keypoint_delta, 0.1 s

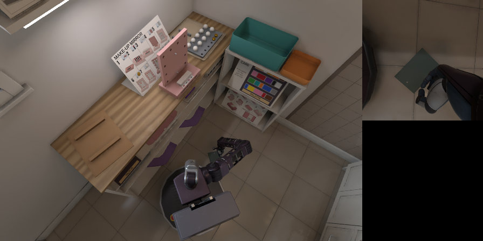R 288 1644 418, 18 60 -78, -14 80 59, 0, tips 14 31 90, 15 47 91, 6 37 61, -9 34 54, -18 33 49. Base. Camera 1817, -3 90 43, 100 4 0

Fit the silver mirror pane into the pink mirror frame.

R500500500500500500500500500t500500500i500501500m500500500r500500500l500500501 B500500500
